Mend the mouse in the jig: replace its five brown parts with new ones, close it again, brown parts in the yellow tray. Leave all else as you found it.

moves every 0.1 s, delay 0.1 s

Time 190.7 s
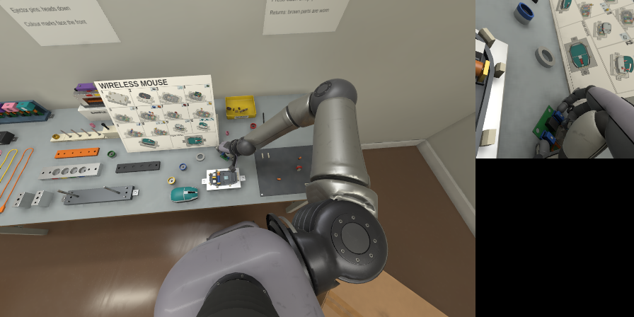C564 R484675337500600500419499559029t513511591i513568591m506537562r492534555e550573320 E480564

hold
Rt500503500i500496500
Rt500505500i500495500
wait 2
Rt500503499i500496499r500500499
Rm500500499r500500498
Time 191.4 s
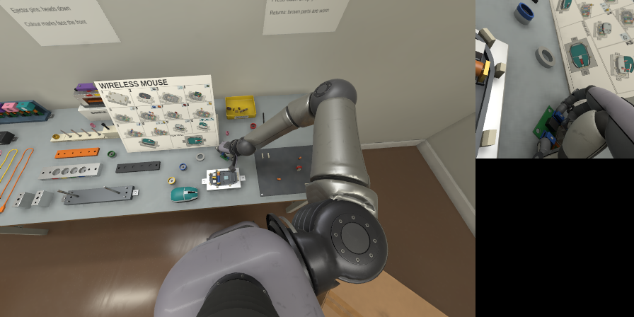C564 R484675337500600500419499559024t513514591i513565591m506537562r492534555e550573320 E480564

Rm500500498
R500495499t501504499i501496499r500500498
R500489499500501500500
R500477497500503500500i501495499m500500499
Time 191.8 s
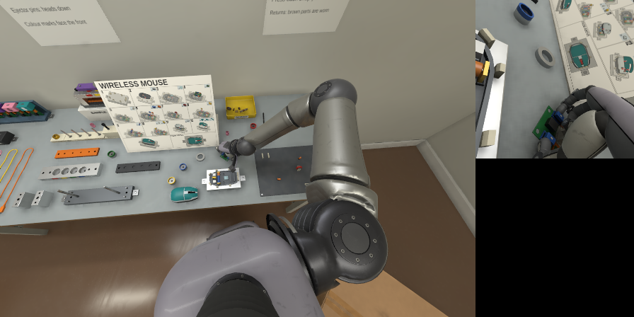C564 R484674337500600500419499559024t513514590i513564591m506537560r492534553e550573320 E480564

R499469493500505500500t500505499m500500499
R500470487500510500500t500506499i501494499m500500498r500501499
R500478481500515500500i501493498e505488498
R501487477500519499500e505500499
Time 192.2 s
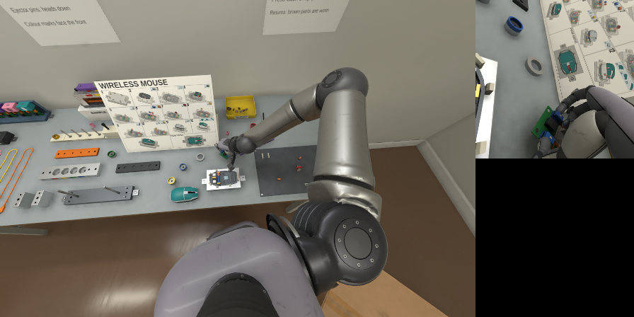C564 R484666335499600501422499563024t514514590i514564591m506537559r492534553e551565319 E480564

R501493475500521499500t500508498i501491497m500500499r500500499e501506501
R502496474500522499500e496510502
R501496473500523500500t500510498i501490497m500500499r500500498e494511503
R501496473500523500500e492514503
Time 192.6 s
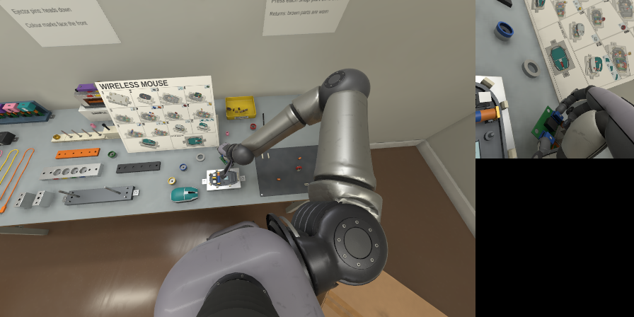C564 R485663327500600500440500580024t514514591i514564591m506537558r492535551e552567319 E480564

R501496473500522500500t500511497i501489496m500500498
R502496473500522500500
R502497474500522499500t501512497i502487496r500500499
R501500475501521499500
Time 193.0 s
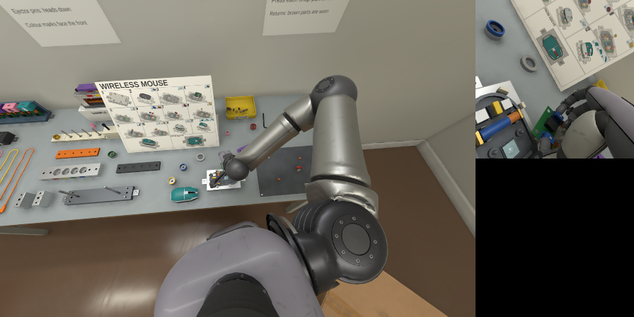C564 R485662318500600500464500593024t513514591i513564591m506537556r492535550e548571320 E480564

R501503478501519499500t501514496i502486495m500500499r500501499
R500508483500514500500
R500511489500509500500t501515495i503485494m500500499r500501499
hold
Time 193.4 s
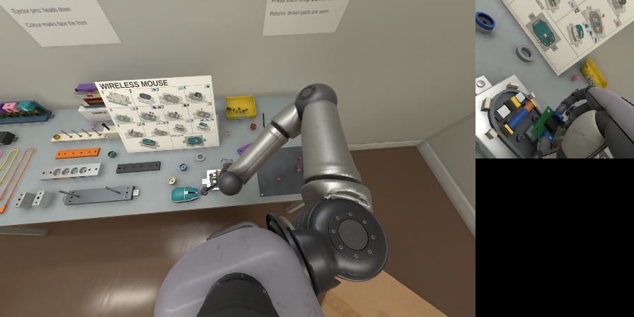C564 R486662310501600501487499599024t514514591i513564592m506537555r492535549e542578321 E480564

Rt501516495i503484494m500500499
R500501499
Rt501517495i502483493m500501499r500500499
hold
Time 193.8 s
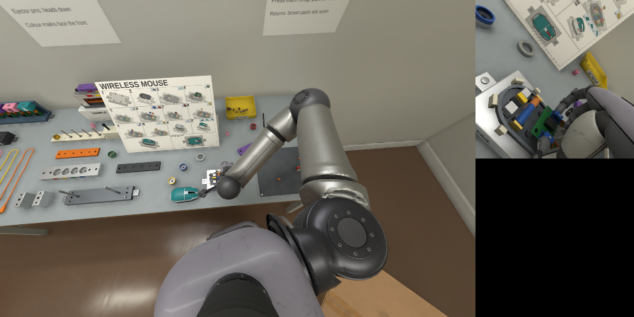C564 R486665309501600501490499600023t514515591i515564592m506537554r492536548e540580321 E480564

hold
R500502500500500502500
R501505501500500504500
R501508501500500504500
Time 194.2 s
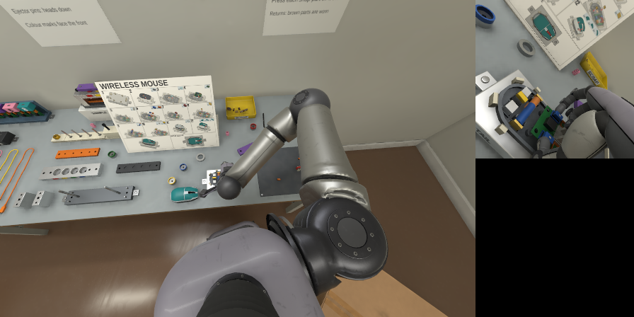C564 R486665309500600501490499600024t514515591i515564592m506538553r492536547e540580321 E480564

R500508500
hold
hold
hold
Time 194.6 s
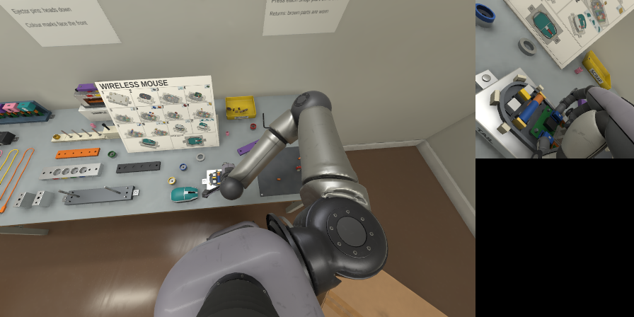C564 R486667309496600501490499600024t514514591i515564592m506538553r492536547e541582321 E480564

R500504500
R500507500
R500510500
R500513500
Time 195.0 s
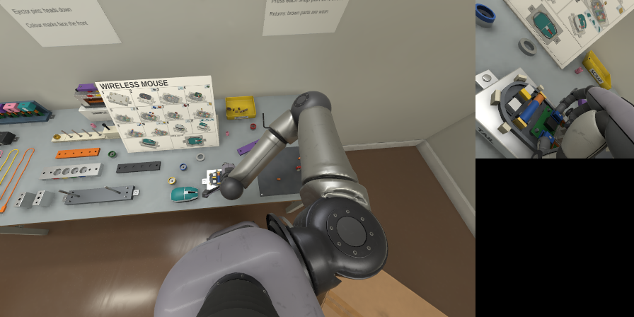C564 R486668309496600501490499600024t514514591i515564592m506538553r492536547e541582321 E480564

R500515500
R500516501e500513498
R500516501e501513498
Re499512498
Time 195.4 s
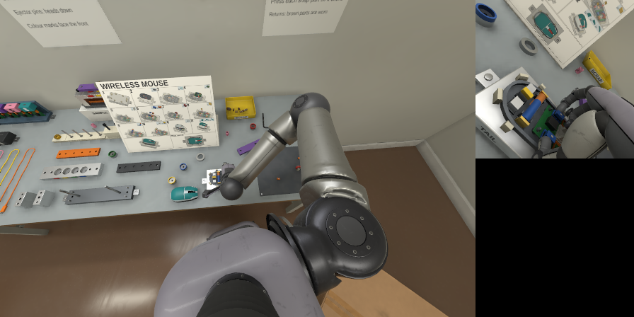C564 R486669310496600501490498600024t514515590i514565590m506538553r492536547e541583322 E480564

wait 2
R500511502
R500506502
R500501502
R500498501
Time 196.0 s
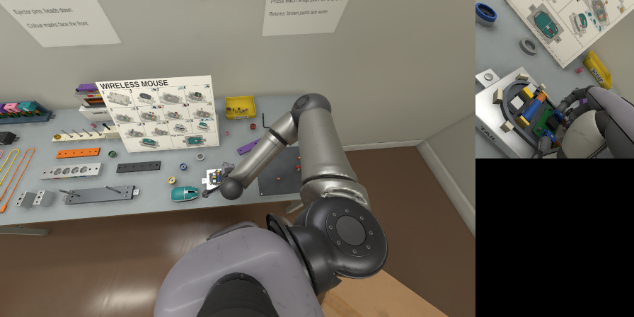C564 R486668310496600501490499600024t514515590i514565590m506538553r492536547e542583322 E480564

R500497501
hold
hold
hold
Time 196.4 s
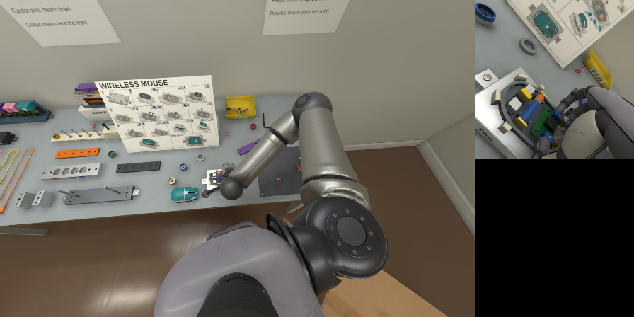C564 R487668309496600500490499600024t514514591i515564592m506538553r492536547e542582321 E480564

Rt500513496i501487495m500500499
Rt500505499i500495499m500500499
Rt500499500i500501500m500500501
Rt500498500i500503500m500500501
Rt499497500i500504500
Rt499496500i500504500
hold
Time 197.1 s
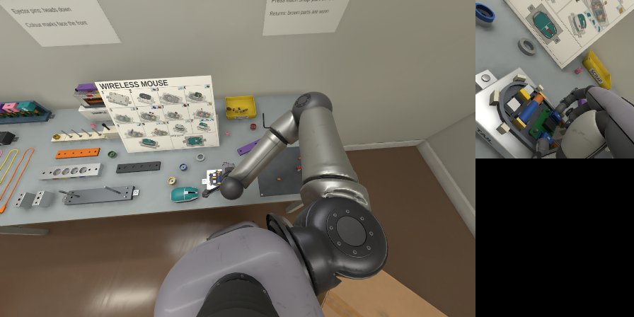C564 R487667309497600501490499600027t514512592i515566592m506538554r492536547e542582321 E480564

Rt498499500i499501500m500499504r500499504
Rt500500499m500500505r500498505
Rt500501499m500500505r500498506
R499499499m500500505r500499505
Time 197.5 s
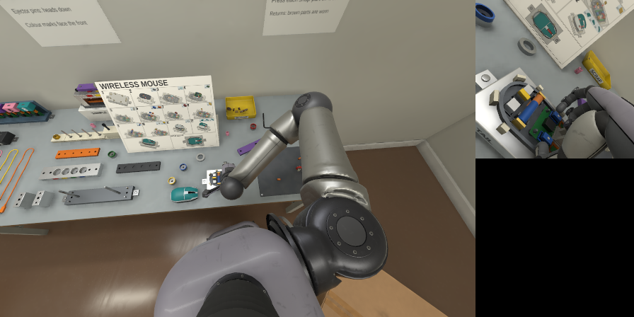C564 R487667309497600501490499600030t513510591i514568592m506537557r492535550e542582321 E480564

R499492499i499500500
R500485500m500499503
R504482501500497500500
R509484502500493500500
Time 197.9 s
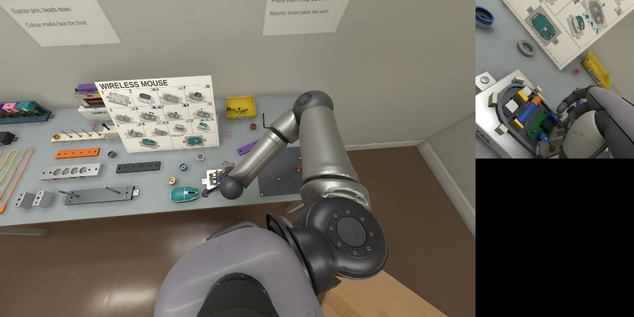C564 R487665309497600501490499600030t513510591i513568592m506537561r492534555e543581321 E480564

R517490505500487500500
R524495507501482500500
R529498508501479500500
R530500508501477500500e548480482
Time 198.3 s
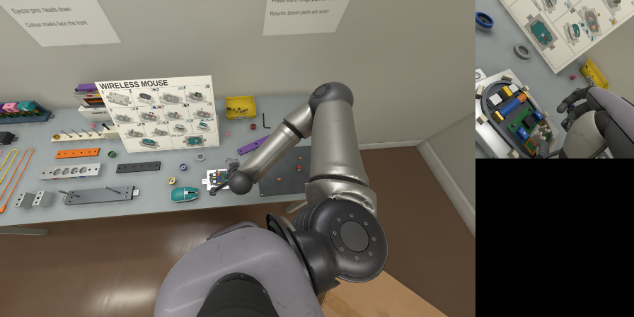C564 R492661311496600500477499597029t513510591i513568592m506537562r492534555e551574320 E480564

R531500508500477499500e548482477
R531501509500476499500e548483473
R531501509500476499500
R530501509501476500500
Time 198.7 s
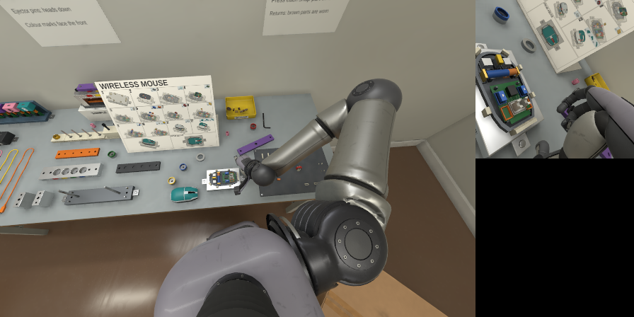C564 R503661314497600500451498587029t513510591i513568592m506537562r492534555e568567313 E480564

R530501508501477500500
R530501508501477500500
R531501509500477500500
R531501509500476500500
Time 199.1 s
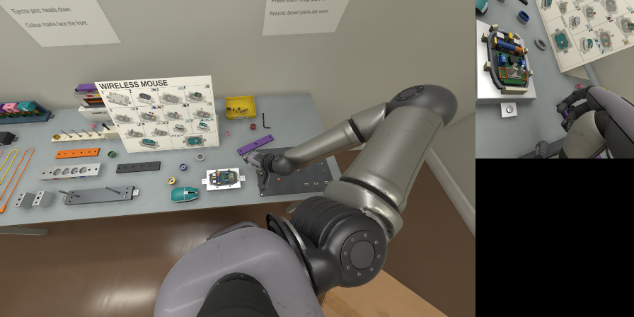C564 R512662317497600500431497572029t513510591i513568592m506537562r492534555e581562303 E480564

R531501509500476500500
R531501508500476500500
R531501508500477500500
R531501508500477500500
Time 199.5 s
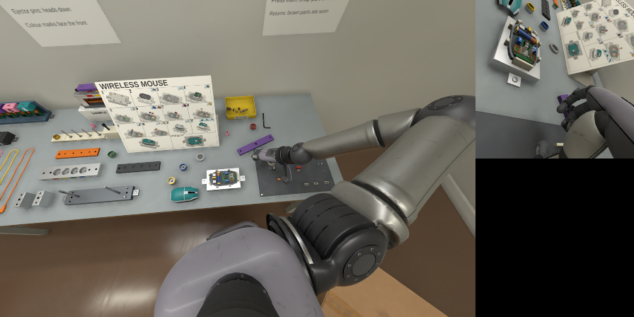C564 R524662321496600500411497546029t513510591i513568592m506537562r492534555e588560294 E480564

R531501509501477500500
R531501509501476500500
R531501509500476500500
R530501509500476500500
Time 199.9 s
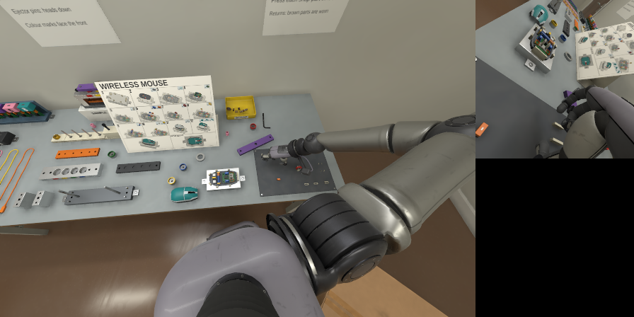C564 R536663325496600500402496519029t513510591i513568592m506537562r492534555e594564287 E480564

R530501509500476500500e504517497
R531501508500477500500e501514501
R532501508500477499500
R532501509500477500500
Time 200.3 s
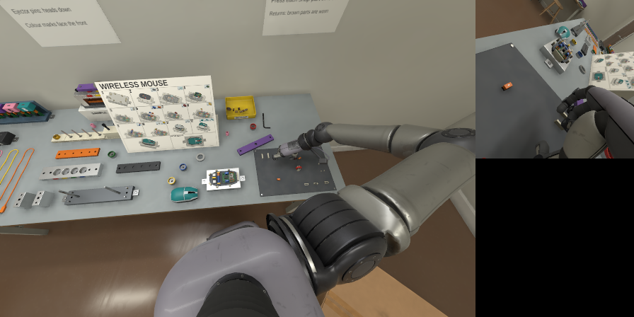C564 R547663328496600499401496490029t513510591i513568592m506537562r492534555e595570286 E480564

R531500509500476500500
R529501509500477501500
R527503509501478500500
R525507508501480500500
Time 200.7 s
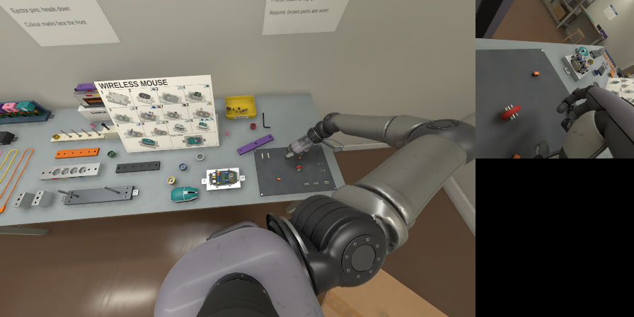C564 R558663331496600498407495463029t513510591i513568592m506537562r492534555e591570292 E480564

R519511506500485500500
R512513503500490500500
R505510501500495500500
hold
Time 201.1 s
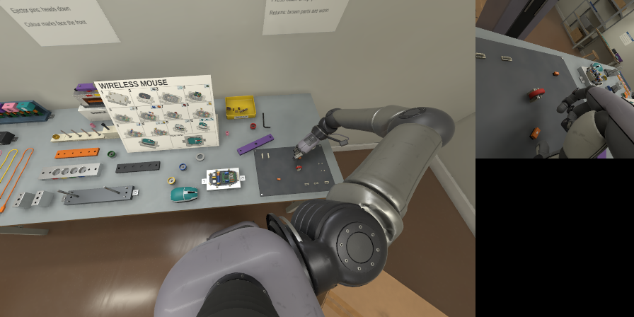C564 R565667334496600497417495445029t513510591i513568592m506537562r492534555e585571299 E480564

hold
hold
Rt500503500i501496500
R499500500t501512500i501488500
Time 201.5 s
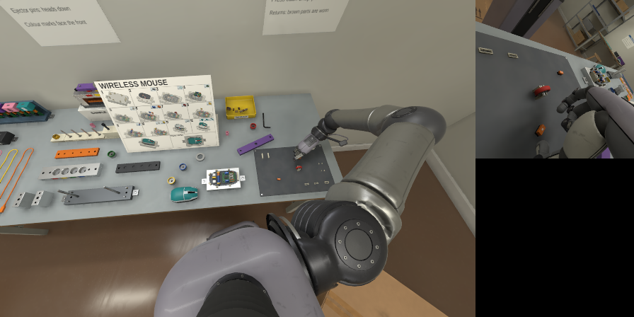C564 R566668334496600497418495444029t513510591i513568592m506537562r492534555e584572300 E480564

R499501500i501488500
R499501500500501500500t501510500i501489500
R500501500t501506500
R500501500
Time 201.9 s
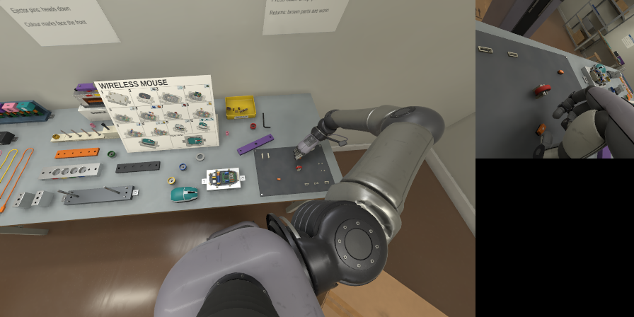C564 R566669334496600497417495444011t514522591i514555592m506537562r492534555e584572301 E480564

R500502500t500501500
R499502499500501499500t500497499i501495498m500500499
R499502499t500498500i500500499m499500500
R499502499t500502499i500497499
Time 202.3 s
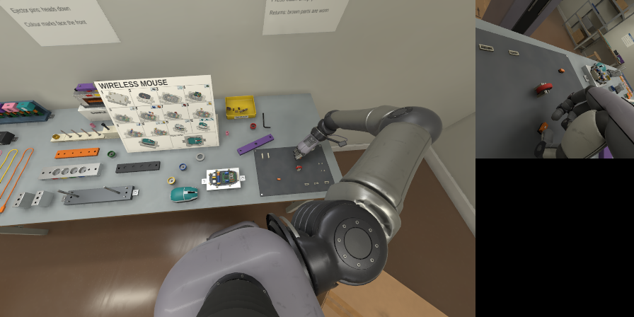C564 R566670334496600497417495445008t514523590i515552591m506537562r492534555e583573301 E480564

Rt501509497i501494497m500500498r500500498
R499502500t500501499i500500501m500500501r500500501
Rt500500501i499503501m500500501r500500501
R499502499i499505502
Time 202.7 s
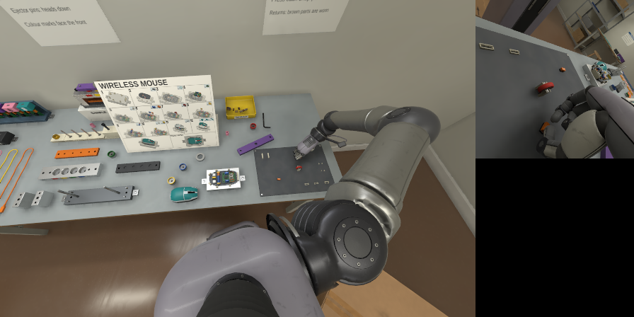C564 R566670334496600497417495445003t515527589i515549590m505536561r492534555e583573301 E480564

R499503499t500499501
R499504499
hold
hold
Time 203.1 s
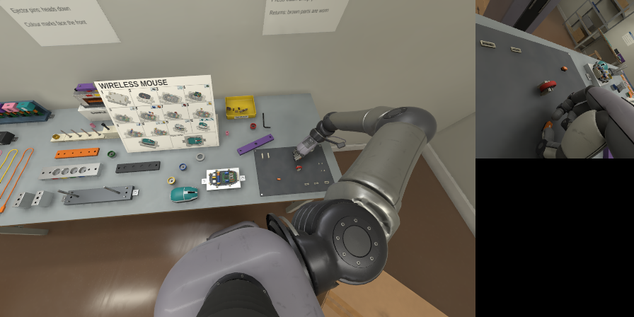C564 R566672334496600497417495445007t515525590i515553592m505536562r492534556e583574302 E480564

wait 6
Rt500505500i501495500
hold
Rt500505500
Rt500501500i500497500
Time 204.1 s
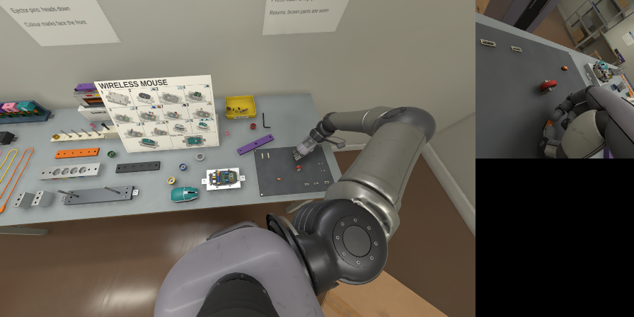C564 R566672334496600497417495445002t515528591i515550592m505536562r492534556e582574302 E480564

Rt500500499i500497499m500500499r500500499
Ri500497498m500500498r500500498
R499497499t500503498i500497498m500500497
R499493499m500500497r500500497
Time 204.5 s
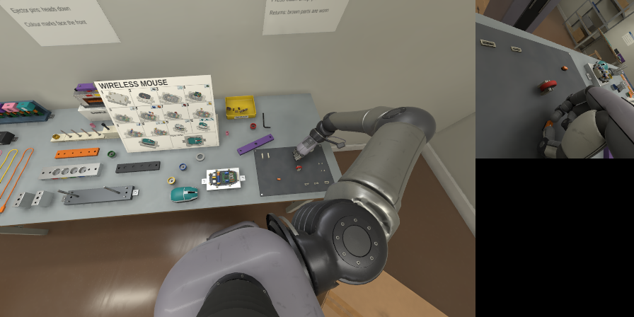C564 R566672334496600497417495445003t514527591i515549592m505536561r492534554e582574302 E480564

R499491499
hold
hold
Rt501503499m500500499r500501499
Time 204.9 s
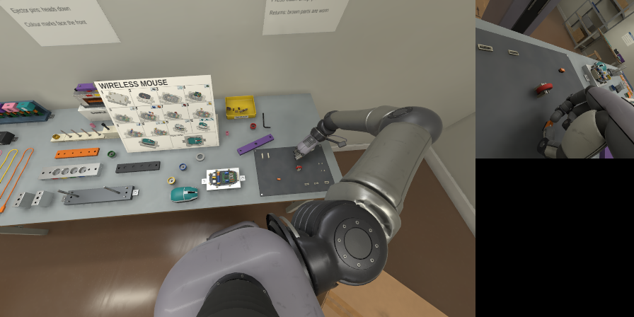C564 R566670334496600497417495445002t514528590i515549592m505536559r492534552e583573301 E480564

hold
hold
R498492499
R495485498500501500500
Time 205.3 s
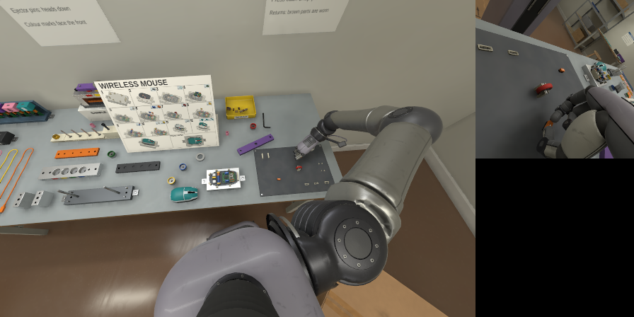C564 R566670334496600497417495445002t515528591i515549592m505536558r492535551e583573301 E480564

R482479493500504500500
R468479487499507500500
R452483482499509500500
R443489479499510500500
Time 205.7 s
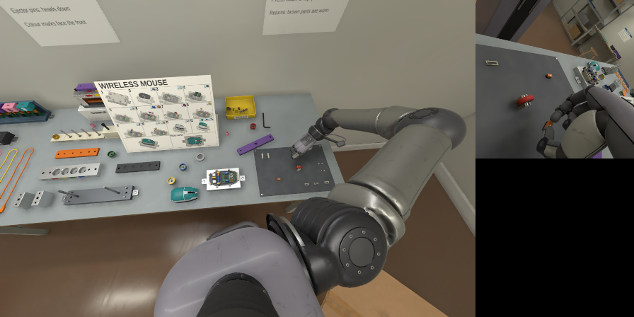C564 R561664332496600497414495448002t515528591i515549592m505536558r492535551e587569297 E480564

R438493477499511500500
R438495476499512500500
R438495476499513500500
R438495476499513500500
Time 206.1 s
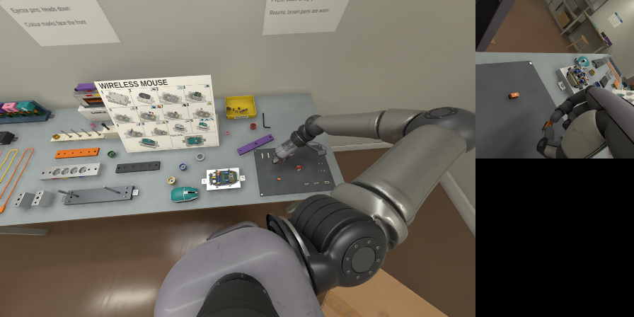C564 R538661324497600497408495462002t515528591i515549592m505536558r492535551e589566294 E480564

R437496477499512500500
R437496477499512500500
R437496476499512500500
R438496476499512500500
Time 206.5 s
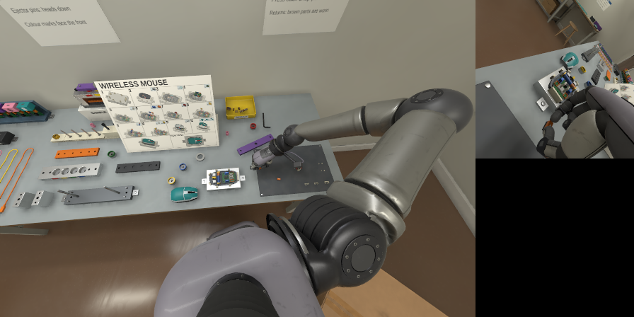C564 R519660316497600496403496474002t515528591i515549592m505536558r492535551e583562300 E480564

R441498477499511500500
R446500479499510501500
R458502484499508501500
R472504489500506501500
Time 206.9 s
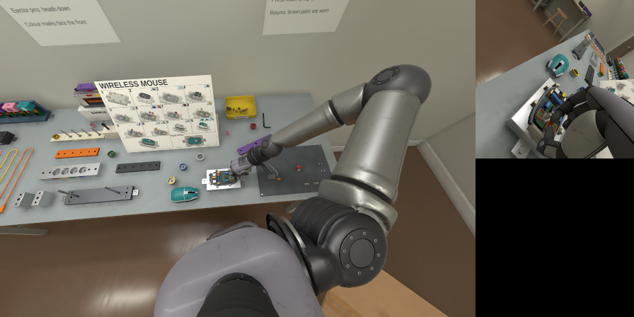C564 R497659307496600495401496489002t515528591i515549592m505536558r492535551e569558311 E480564

R485503494
hold
R498500499
hold
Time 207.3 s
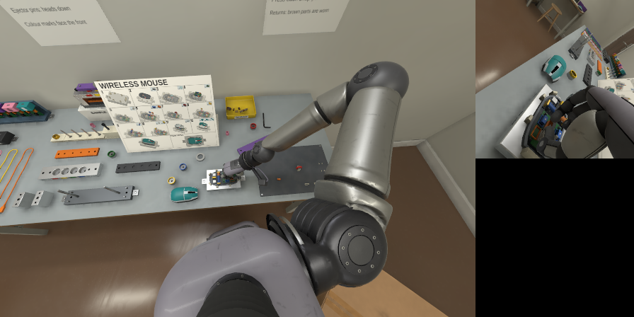C564 R492660305495600495400495493002t515528591i515549592m505536558r492535551e562560315 E480564

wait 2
R499503500499498499500
R499506500499497498500
R499510500499497497500
R499512500500498498500
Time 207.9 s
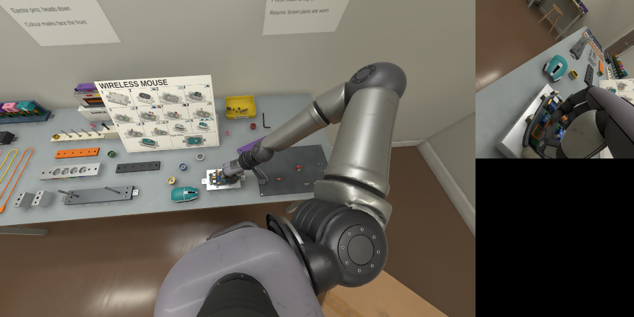C564 R492661306496600494400496491002t515528591i515549592m505536558r492535551e561560315 E480564

R499511500
R500508500
hold
hold
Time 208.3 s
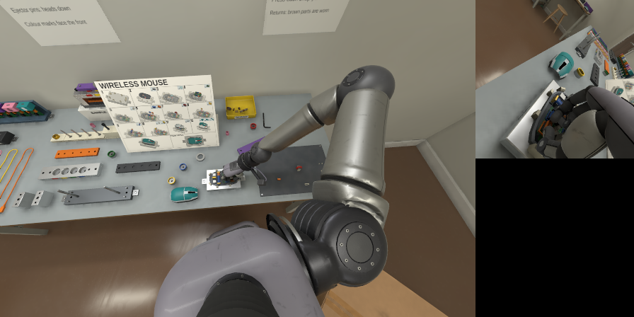C564 R492665306498600494401498490002t515528591i515549592m505536558r492535551e560563316 E480564

hold
Rt500502499i500499499
Rt500500501i500499500
R499499499t500499500i500501500
R499496499
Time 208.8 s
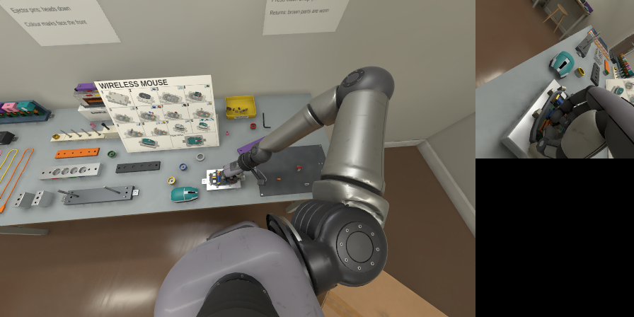C564 R492665306498600494401498490002t515528590i515549591m505536558r492535551e560563316 E480564

R501495499501500499500
R504495499502500499500i500502500m500500502r500500502
R506497499504500498500r500499503
R506499500505500498500t500501500r500499503
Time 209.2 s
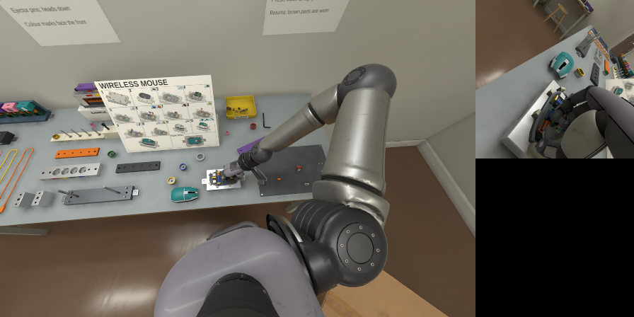C564 R492664306499600495401498490004t515527591i515550591m505536558r492535551e559561316 E480564

R505502500504500498500m500500503r500499502
R503506500r500500502
R501509500
R500511499
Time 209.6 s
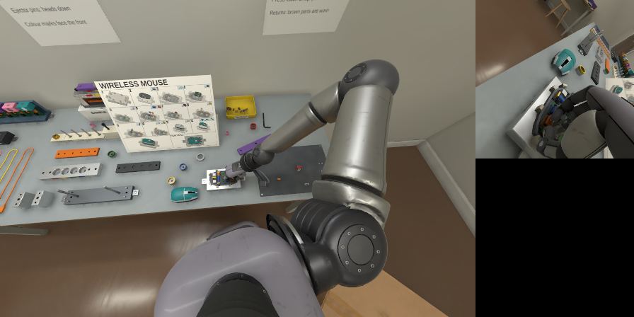C564 R494665306501600500401501490003t515528591i515551592m505536561r492534555e559560316 E480564

R501511499
R501510499i499502503
Ri499502505
hold
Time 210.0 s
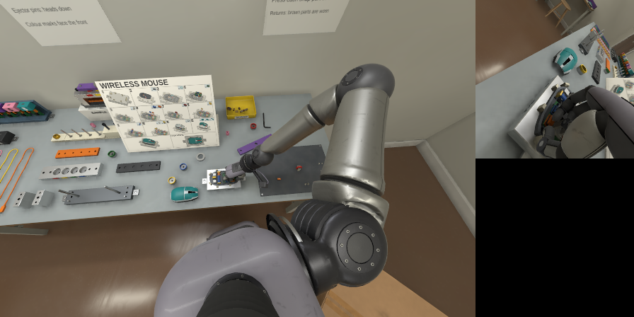C564 R494666307500600500401500490003t515528591i516550588m505536562r492534556e559562317 E480564

R503505500i498503507
R503501500i498504507
R503497500i498505507
R502494499i498505506
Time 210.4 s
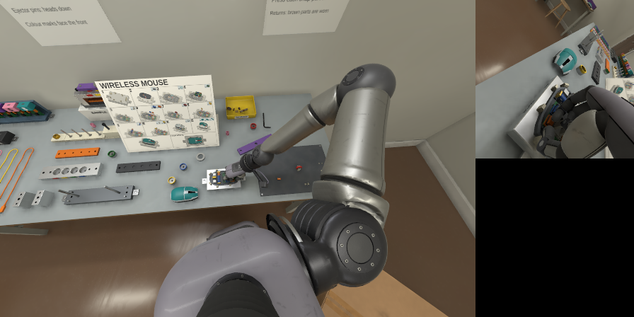C564 R494666307500600500401500490002t515528591i515550590m505536562r492534556e559561317 E480564

R501494499
R499495500
hold
Ri501499498
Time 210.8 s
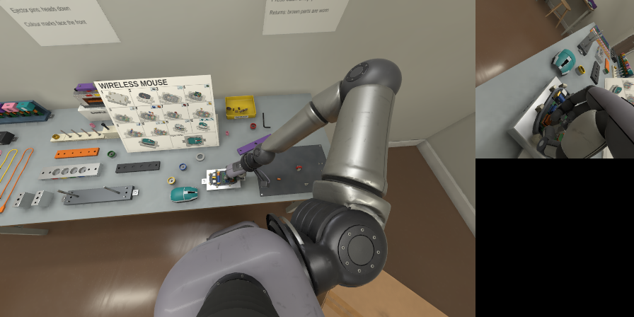C564 R495664306501600500401501490005t515528591i514554595m505536562r492534556e559559316 E480564

Ri501497497
Ri501497496
R500497499
R502492499
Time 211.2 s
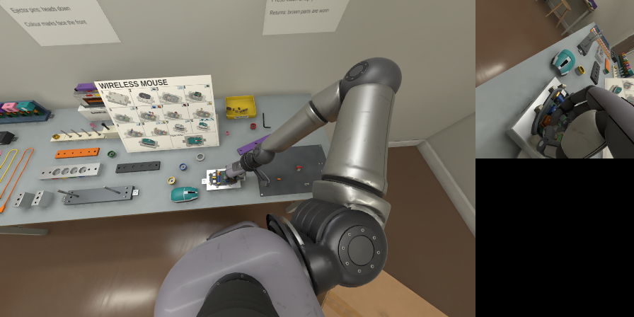C564 R494664306501600500401501490004t515528591i515552593m505536562r492534556e559559316 E480564

R512490500500501501500
R528492502500503501500
R546496503500505502500
R559501503500506502500
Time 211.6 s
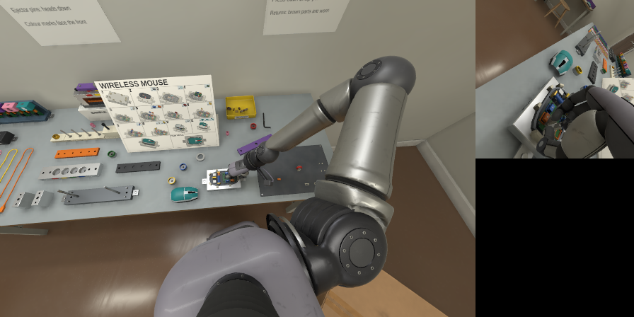C564 R499661307500600500400500491003t515528591i515551591m505536562r492534556e565557313 E480564

R564504502500507502500
R563505502500507501500e553509448
R559506502500506501500e542506451
R556508502500505501500e531506457
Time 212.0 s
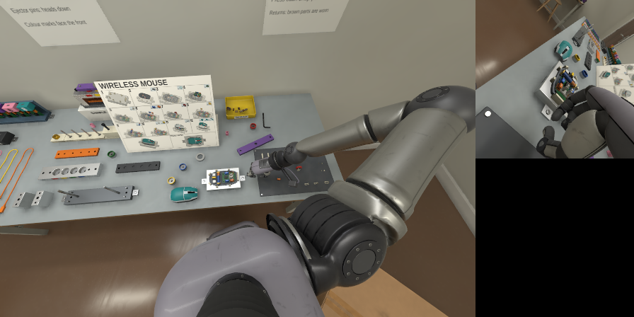C564 R520662308497600500400497499003t515528591i515551591m505536562r492534556e586559297 E480564

R550512502500505502500e521505468
R537514501500504501500e511506482
R523514501e504507494
R511509500e501505499
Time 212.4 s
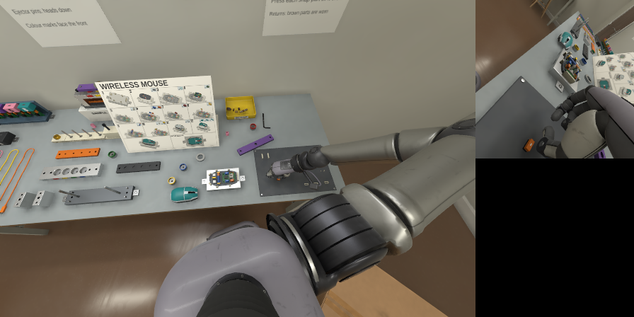C564 R537666309495600500400495505003t515528591i515551591m505536562r492534556e595562285 E480564

R504504500e501502499
hold
hold
hold
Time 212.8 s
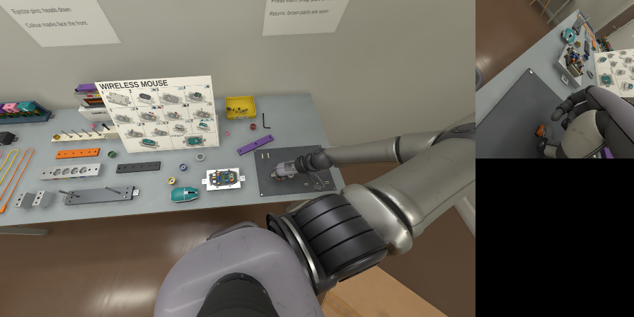C564 R540668309495600500400495506003t515528591i515551591m505536562r492534556e595564284 E480564

hold
hold
R499500501
hold
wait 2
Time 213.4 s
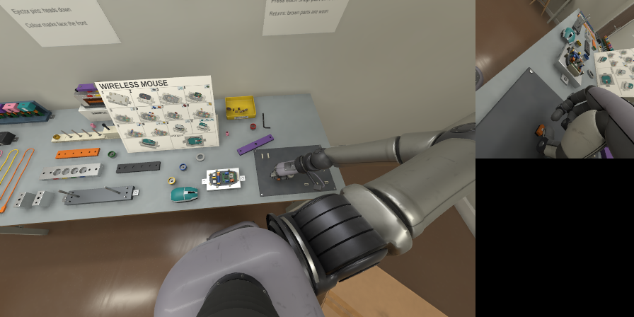C564 R540669309495600500400495506003t515528591i515551591m505536562r492534556e595564284 E480564

R499505501500501501500t500498500i500502500
R499510501e501510501
R499512501e501512501
R499510500500501500500e500509502
